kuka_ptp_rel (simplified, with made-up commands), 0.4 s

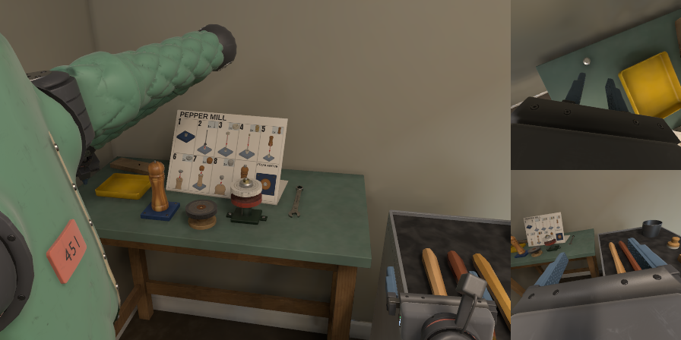R joints 10 14 -17 127 -113 55 -38, 649 16 290, 42 91 -7, 91 -41 8, 110. L joints 99 49 118 115 139 39 -72, -48 911 94, -28 47 -84, 86 52 0, 38. Torso joints 832. Base. Camera 273 -435 721, 19 89 -42, 98 -21 -1

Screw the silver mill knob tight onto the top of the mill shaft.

R: PTP_REL {A1 0.21, A2 0.00, A3 0.09, A4 0.02, A5 0.03, A6 0.14, A7 0.25}
L: PTP_REL {A1 -1.37, A2 3.23, A3 2.74, A4 -3.20, A5 2.72, A6 -4.65, A7 1.84}
SET_torso({t1 -2.7})
